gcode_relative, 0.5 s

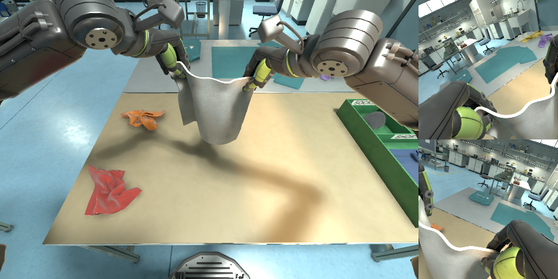R 489 -92 1187, 17 39 -91, 98 4 20, 0, tips 14 43 122, 16 59 125, 4 57 124, -12 53 121, -28 55 109. L 499 66 1211, 16 -27 -95, -96 19 -21, 0, tips 17 -49 121, 23 -59 127, 3 -53 124, -13 -50 122, -27 -52 109. Base. Head 0 50. Camera 101 0 1441, 64 0 -77, 0 -100 0

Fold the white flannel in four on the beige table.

T1 G91 G1 X3.6 Y-5.6 Z10.6 A-6.0 B0.1 C1.2 S0.0
T2 G91 G1 X-2.7 Y-0.8 Z-8.6 A-0.9 B0.4 C5.3 S0.6
